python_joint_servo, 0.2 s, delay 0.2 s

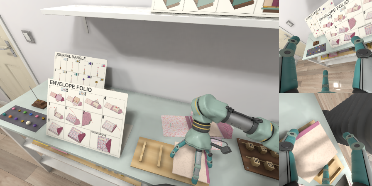R joints 53 53 -60 117 148 -130 12, 309 -231 76, -48 19 -86, -8 96 25, 138, tips 0 -84 145, 54 31 152, -73 44 145. L joints 135 24 103 140 48 130 49, 339 452 295, 89 -17 -42, -21 -98 -5, 142, tips 0 82 147, 71 -41 147, -71 -41 147. Torso joints 379. Base. Camera 111 -8 606, 78 -8 -62, -10 -100 0
right.servo_j([0.924, 0.918, -1.046, 2.035, 2.589, -2.272, 0.202])
right.gripper.move(0.138)
right.move_thumb(0.000, -0.084, 0.145)
right.move_index(0.054, 0.031, 0.152)
right.move_middle(-0.073, 0.044, 0.145)
left.servo_j([2.360, 0.411, 1.793, 2.442, 0.842, 2.274, 0.852])
left.gripper.move(0.142)
left.move_thumb(0.000, 0.082, 0.147)
left.move_index(0.071, -0.041, 0.147)
left.move_middle(-0.071, -0.041, 0.147)
torso.move(0.379)
base.move(0.000, 0.000, 0.000)

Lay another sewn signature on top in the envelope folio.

right.servo_j([0.909, 0.968, -0.988, 1.996, 2.559, -2.169, 0.245])
right.gripper.move(0.123)
right.move_thumb(0.002, -0.070, 0.149)
right.move_index(0.054, 0.031, 0.153)
right.move_middle(-0.060, 0.026, 0.151)
